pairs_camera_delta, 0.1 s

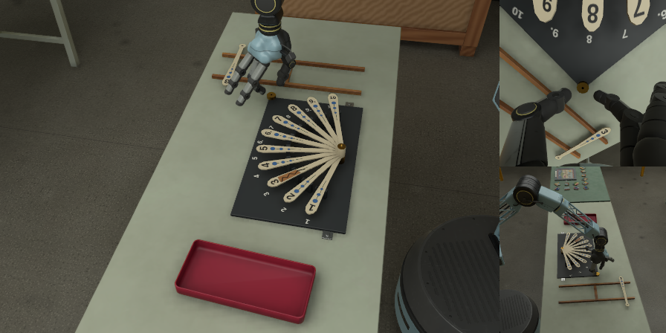R 61 -239 1574, 4 70 71, -85 40 -35, 40, tips 0 -33 176, 30 122 159, 0 30 178, -30 123 158. Camera 1008, -4 -70 -71

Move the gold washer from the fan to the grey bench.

position x=+0 y=+0 z=+0 rotation rx=+0.0 ry=+0.1 rz=+0.0 grip=+2 thumb thumb_x=+0 thumb_y=-1 thumb_z=+0 index index_x=+0 index_y=+2 index_z=-1 middle middle_x=+0 middle_y=+2 middle_z=+0 ring ring_x=+0 ring_y=+1 ring_z=-1
